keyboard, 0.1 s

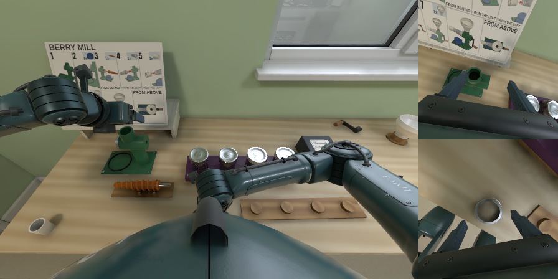R 7 499 141, 0 100 0, 68 0 73, 92. L -246 299 359, -3 74 67, 100 0 4, 85. Base. Head 0 47. Camera 564, 0 73 68, 100 0 0

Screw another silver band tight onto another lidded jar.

R> f9
